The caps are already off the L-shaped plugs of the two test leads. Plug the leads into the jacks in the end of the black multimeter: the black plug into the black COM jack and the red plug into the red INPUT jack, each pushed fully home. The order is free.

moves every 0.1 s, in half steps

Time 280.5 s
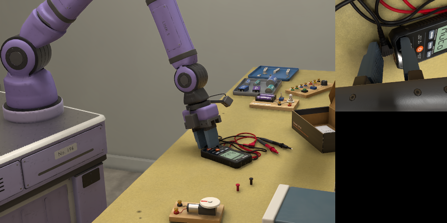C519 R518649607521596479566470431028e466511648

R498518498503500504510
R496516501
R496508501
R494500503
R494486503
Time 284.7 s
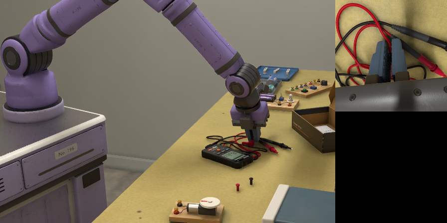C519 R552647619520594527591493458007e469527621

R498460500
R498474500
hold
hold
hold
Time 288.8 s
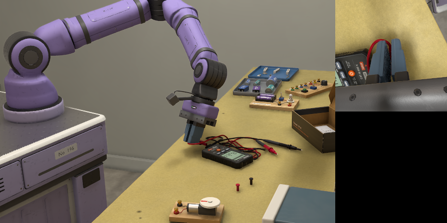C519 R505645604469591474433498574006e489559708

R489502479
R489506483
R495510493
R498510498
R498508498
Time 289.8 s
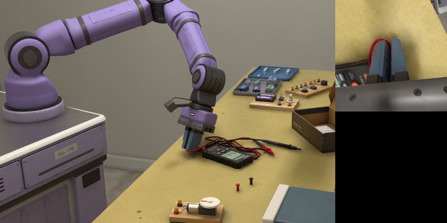C519 R504649601469591474433498575006e490560705

hold
R500496500
R502496498
R503498493
R503498491
R503498493
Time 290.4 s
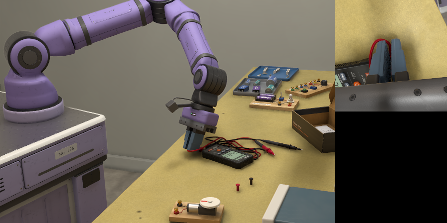C519 R505649600469591474433498575006e491561704

R503498495
R503498495
hold
hold
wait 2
R498500498
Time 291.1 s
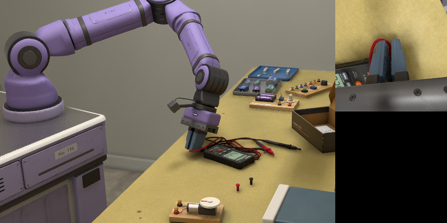C519 R506649600469591474433499575006e491561703

R497500496
R499500496
R499500496
R501498496
R500498498
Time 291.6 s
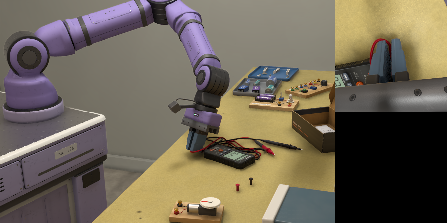C519 R507649599469591474433498575006e491561702

hold
hold
R498498500500500500510
R498498500500500500507
hold
R496498501
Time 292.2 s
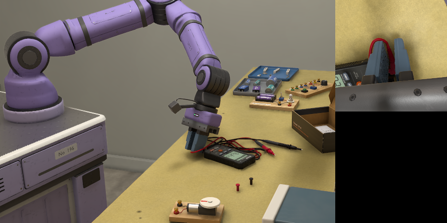C519 R507649599469591474433499575013e491562702

hold
R496496501
R496490501
R496478501
R498474502499500494500e493486507
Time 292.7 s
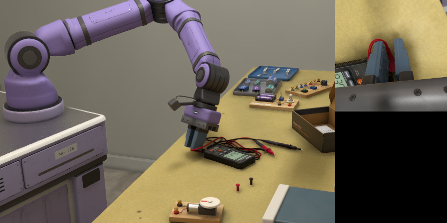C519 R506646599469592474433499575013e491560703

R505478503502498486500
R511488504505494477538
R517496506505492467500
R519502507506490461500
R521502507506490459500e479426465
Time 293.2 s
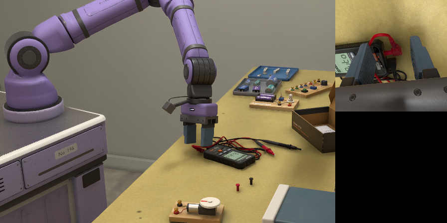C519 R511645601497597477430515570051e487546700

R521502507506492461500
R519504507505492465500
R513504504502494475500
R504504501
R500504500501498496500
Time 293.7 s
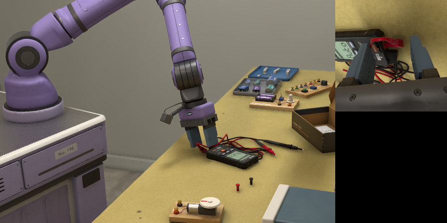C519 R515647602519596480432528568051e483534691

hold
hold
hold
R494492499500500500506
R493488495
R492488489502500502500
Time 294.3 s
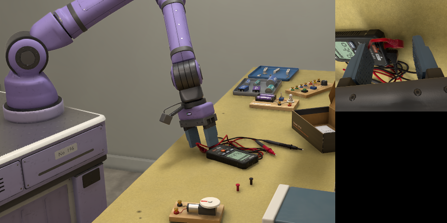C519 R514646602520596480432528567057e483533690

R493490483505498503500
R495496482505498503500
R496504486503498504500
R497510492
R497508496
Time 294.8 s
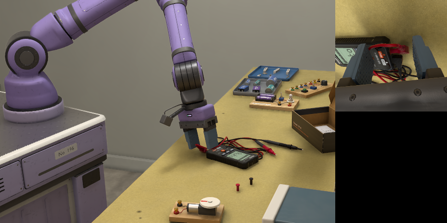C519 R514647598517597483430524567057e484534687

R498502500502500500500
R498498500
hold
hold
R498506498500496500500
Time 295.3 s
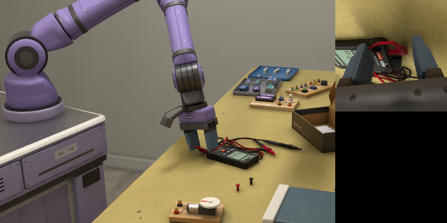C519 R514647598517597484430523567057e485535686

R499514496500494500500
R499518496
R497518496
R498520498500500500500e510518499
R498524498502500502496
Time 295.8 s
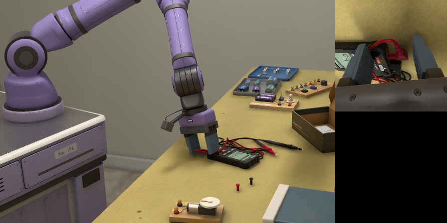C519 R515650597519597483428526565056e485536685

R500524498
R500524498505500503495
R499522496
R500522498505500505494
R501522496
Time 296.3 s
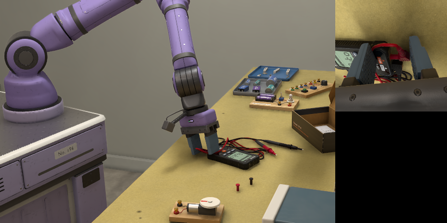C519 R515649597519597482428526564049e486537685

R501522496505500503491
R501522496
R500522498505502503490
hold
hold
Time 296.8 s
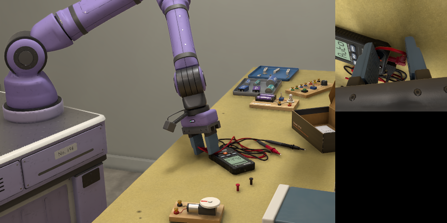C519 R516649596519597482428526565039e486537684

hold
R496524503505500503492
hold
hold
R496524503505500505504
hold
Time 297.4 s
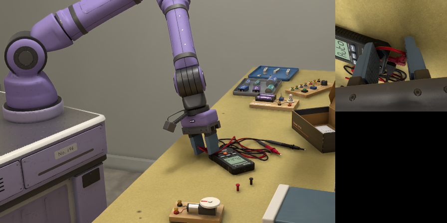C519 R516649596519597482428526565038e486537684

hold
hold
hold
R496522503505500503510
R496518503
R496512503
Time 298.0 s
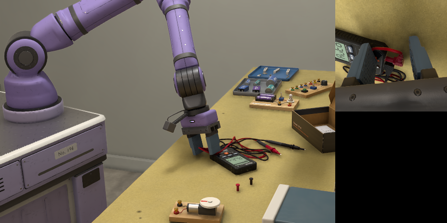C519 R516649596519597483428526565049e486537684

R494504503
R495494505
R493482505
R495468505502504502500
R498460502500510500500
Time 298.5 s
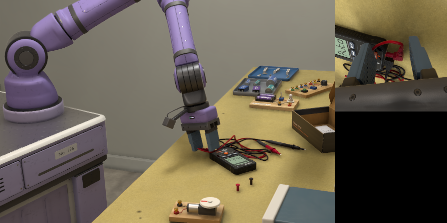C519 R515646597517597484429524566048e485535685

R507468505500520498496
R512482510498530498500
R514492512496536499503e509532545
R516496512495538497500e509536545
R511496508497532496500e507528533
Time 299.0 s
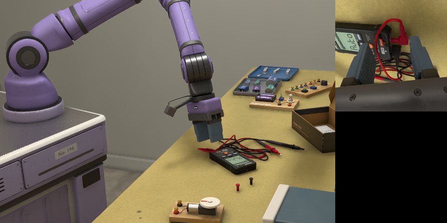C519 R519642599514596477449527582050e485538695

R507496505498522498500
R503498504498510498500
hold
hold
hold
R495498509502498500500
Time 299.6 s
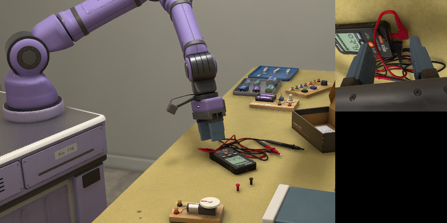C519 R521642600512596475458528586050e485541698

R494502517502496500500
R495508519500496500500
R496516515
R497522509500498500500
R498526502
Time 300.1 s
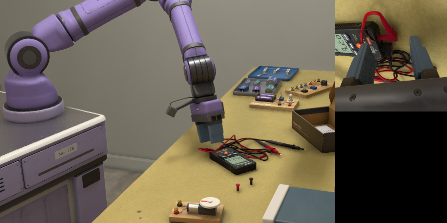C519 R520646604513596475456528585050e485541700

R500522498
R499516496
R501508492
R504502487
R504498485
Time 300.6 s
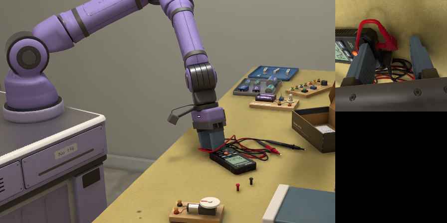C519 R521650602513596475456528585050e487544697

R502496490
R501496494
hold
hold
hold
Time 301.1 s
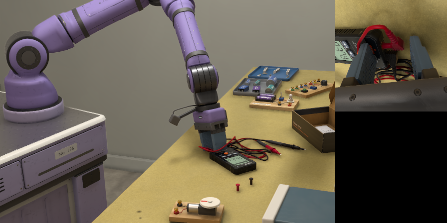C519 R522650601513596475456528585050e487545696

R498502498
R498508498
R498512500
R498516500
R498518498
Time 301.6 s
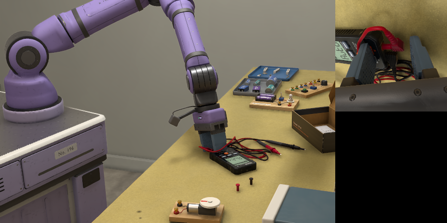C519 R522650601514596474456529585051e487545696

R498518498502498502495e509518495
R499518496
R499518496505500503494
R499518496
R499518494505500503494
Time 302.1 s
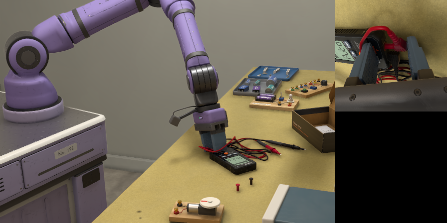C519 R522650600514595473456530585039e488546696

R501516494
R499518496505500503495
R501518494
R499518494504500501493
hold
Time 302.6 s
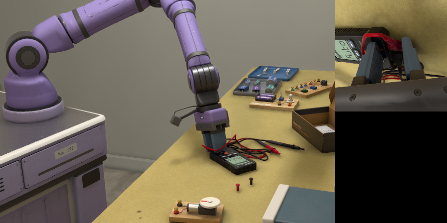C519 R523649599514596474456530585031e488546695

R498520498505498503494
hold
R498520498502500502500
hold
R498520498502500502504
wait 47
R496518501505500503510
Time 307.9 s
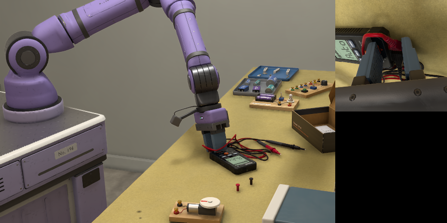C519 R523649599514596474456530585030e488546695

R496516501
R496508501
R496500503
R494484503
R495466505
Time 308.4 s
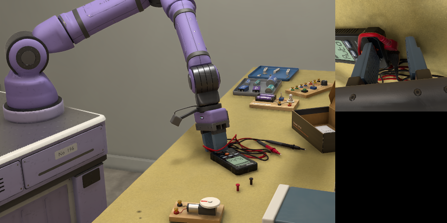C519 R523649599513596475455528585040e488545695

R494446503502500500500
R495436505506500499500
R491428509514500500500e479456495
R490426516524498500540e478450485
R489422520531498502540e474440472
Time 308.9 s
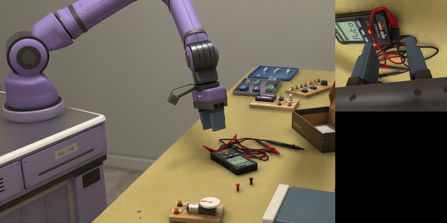C519 R522632602513598485455519587048e482534695

R487426522533498501540e470440464
R488442518528498500524e477454469
R492460511518500501500
R495480507510500501500
hold
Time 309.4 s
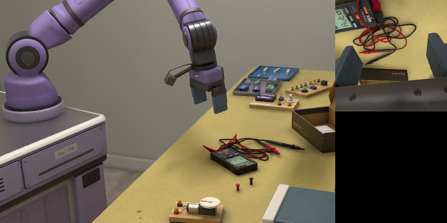C519 R520620606512599506454500589094e477523689

hold
hold
hold
hold
hold
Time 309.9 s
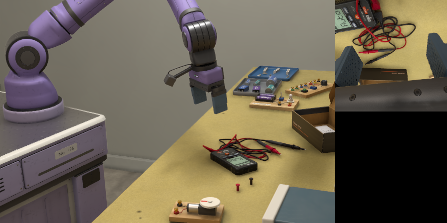C519 R520620606512599507454500589094e477523688

R498496498
hold
hold
hold
hold
